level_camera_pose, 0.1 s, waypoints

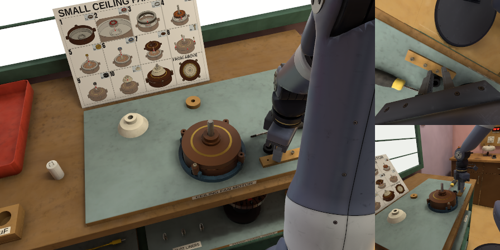R 175 630 474, 0 100 0, -52 0 -85, 23. Base. Camera 674, -6 73 68, 100 8 0
R544657369500600500448500415023 B500500500

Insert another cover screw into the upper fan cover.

R543657369500600500448500414000 B501501500
